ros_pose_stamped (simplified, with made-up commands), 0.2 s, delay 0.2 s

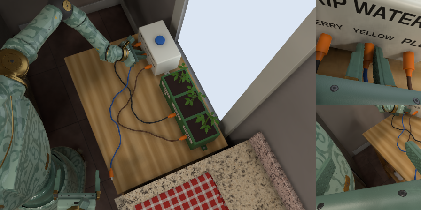R 293 -69 346, -11 95 -30, 99 6 -16, 110. L 484 559 49, 72 35 -60, 44 -90 0, 15. Base. Camera 458 -247 1460, 7 36 -93, 100 3 9
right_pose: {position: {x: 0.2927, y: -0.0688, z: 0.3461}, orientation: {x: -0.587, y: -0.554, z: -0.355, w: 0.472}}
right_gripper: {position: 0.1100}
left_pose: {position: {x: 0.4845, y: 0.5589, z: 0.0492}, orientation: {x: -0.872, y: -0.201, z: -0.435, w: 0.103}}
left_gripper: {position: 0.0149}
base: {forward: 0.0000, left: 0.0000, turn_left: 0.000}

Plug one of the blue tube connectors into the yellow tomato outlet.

right_pose: {position: {x: 0.2946, y: -0.0678, z: 0.3455}, orientation: {x: -0.587, y: -0.554, z: -0.354, w: 0.472}}
left_pose: {position: {x: 0.4931, y: 0.5637, z: 0.0516}, orientation: {x: -0.865, y: -0.199, z: -0.448, w: 0.106}}
left_gripper: {position: 0.0000}
